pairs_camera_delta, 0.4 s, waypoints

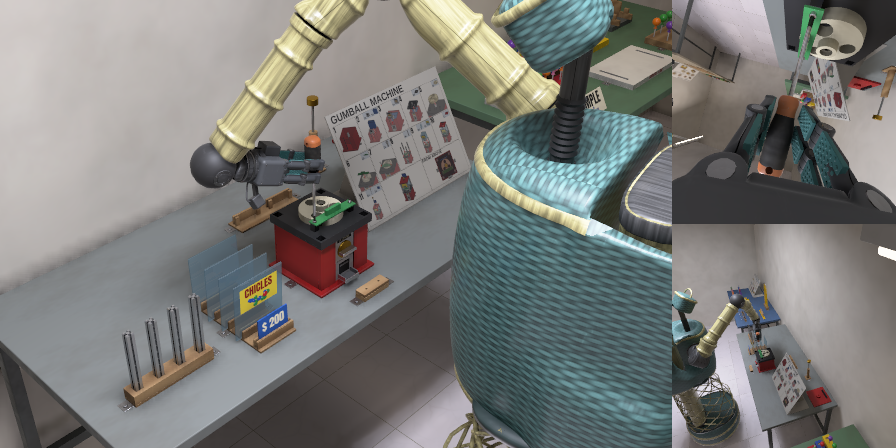R -58 -117 1782, 76 -3 65, -60 -43 68, 32. Base. Camera 1191, 0 -83 -55

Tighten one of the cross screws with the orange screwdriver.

position x=-1 y=-2 z=+6 rotation rx=+0.6 ry=+20.2 rz=+13.8 grip=-10 | base forward=+0 left=+0 turn_left=+0.0
